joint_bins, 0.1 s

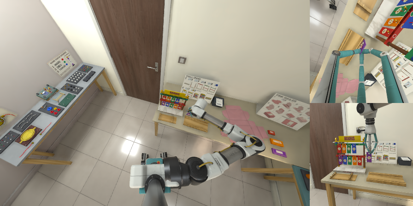R joints 77 77 -89 124 68 -77 68, 512 -401 222, 22 -7 -97, 93 -30 23, 0, tips 0 -7 199, 4 4 199, -5 4 199. Torso joints 465. Base. Camera 45 -14 1196, 53 -1 -85, -3 -100 -1

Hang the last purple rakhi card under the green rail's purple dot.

130 120 130 126 124 124 133 0 128 128 128 128 128 128 128 128 128 128 128 128 128
